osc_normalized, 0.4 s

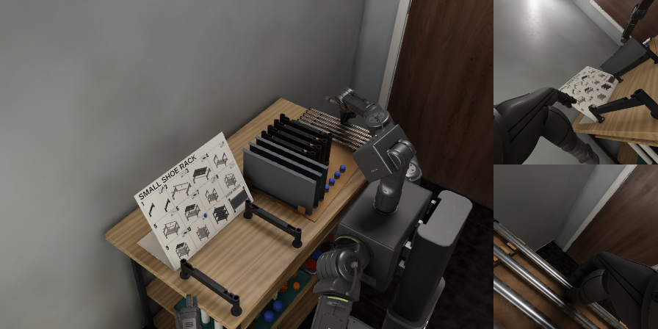R 518 -708 31, 8 8 -99, 5 -100 -8, 7, tips 12 30 105, 18 50 106, 4 50 105, -8 34 55, -18 33 50. L 360 487 146, 44 -42 -79, -55 57 -61, 81, tips 12 10 103, 20 -89 104, 5 -89 105, -9 -34 55, -18 -33 50. Base. Camera -214 1020 1407, 44 -60 -67, -81 -59 0

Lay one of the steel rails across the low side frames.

[0.000, -0.004, 0.217, 0.000, 0.000, 0.000, 1.00, -0.015, -0.071, 0.031, -0.009, 0.042, 0.006, -0.010, 0.019, 0.012, 0.000, 0.000, 0.000, 0.000, 0.000, 0.000, 0.001, -0.003, 0.001, 0.000, 0.000, 0.000, -1.00, 0.000, 0.000, 0.000, 0.000, 0.000, 0.000, 0.000, 0.000, 0.000, 0.000, 0.000, 0.000, 0.000, 0.000, 0.000, 0.000, 0.000, 0.000]
